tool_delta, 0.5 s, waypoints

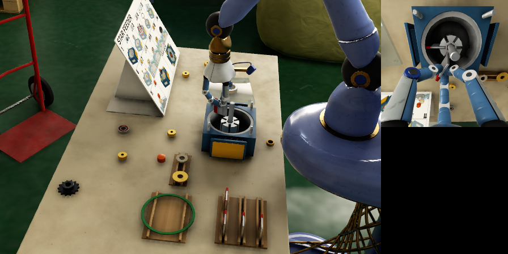R 124 861 1235, 8 100 -2, -59 3 -81, 1, tips 0 -12 145, 3 3 144, -8 4 143. Base. Camera 980, 3 61 79, 100 -4 0

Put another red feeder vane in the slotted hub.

R498501511500500500499t500511494i485491489m513493492
